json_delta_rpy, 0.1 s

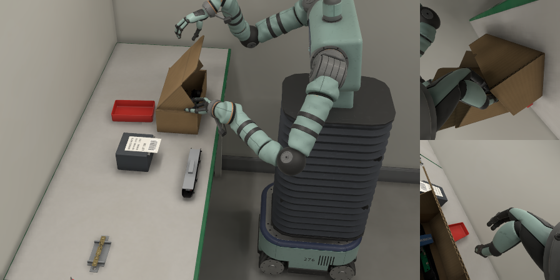R 559 -38 297, 36 12 -93, 81 45 37, 48, tips 13 9 104, 18 69 105, 3 70 105. L 533 156 109, 96 0 -28, 0 100 0, 0, tips 12 -32 103, 17 -41 105, 3 -42 103. Base. Camera 280 1711 1270, 8 -76 -64, -99 -11 0

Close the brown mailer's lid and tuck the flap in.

{"right": {"position": {"x": 3.0, "y": 22.9, "z": 0.8}, "rotation": {"roll": 3.1, "pitch": 1.3, "yaw": -4.6}, "grip": 0.60}}
